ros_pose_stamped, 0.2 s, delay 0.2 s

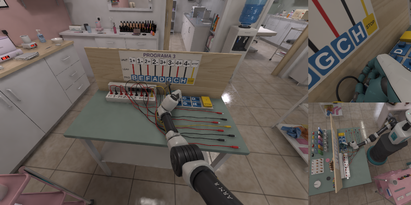R 810 -202 57, 84 24 -48, 27 -96 0, 0, tips 18 37 106, 19 52 108, 7 43 72, -10 40 63, -21 39 57. Base. Head -6 35. Camera 143 -11 567, 74 -8 -67, -10 -99 1
pose: {position: {x: 0.8101, y: -0.2025, z: 0.0570}, orientation: {x: -0.853, y: -0.120, z: -0.503, w: 0.069}}
gripper: {position: 0.0000}
thumb: {thumb_x: 0.0175, thumb_y: 0.0370, thumb_z: 0.1055}
index: {index_x: 0.0191, index_y: 0.0520, index_z: 0.1076}
middle: {middle_x: 0.0067, middle_y: 0.0434, middle_z: 0.0715}
ring: {ring_x: -0.0099, ring_y: 0.0404, ring_z: 0.0633}
little: {little_x: -0.0213, little_y: 0.0392, little_z: 0.0573}
base: {forward: 0.0000, left: 0.0000, turn_left: 0.000}
head: {pan: -0.101, tilt: 0.603}

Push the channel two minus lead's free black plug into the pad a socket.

pose: {position: {x: 0.8093, y: -0.2015, z: 0.0481}, orientation: {x: -0.852, y: -0.125, z: -0.505, w: 0.061}}
gripper: {position: 0.0004}
thumb: {thumb_x: 0.0194, thumb_y: 0.0545, thumb_z: 0.0952}
index: {index_x: 0.0231, index_y: 0.0351, index_z: 0.0956}
middle: {middle_x: 0.0068, middle_y: 0.0434, middle_z: 0.0668}
ring: {ring_x: -0.0098, ring_y: 0.0403, ring_z: 0.0586}
little: {little_x: -0.0208, little_y: 0.0392, little_z: 0.0539}
base: {forward: -0.0002, left: -0.0002, turn_left: -0.001}
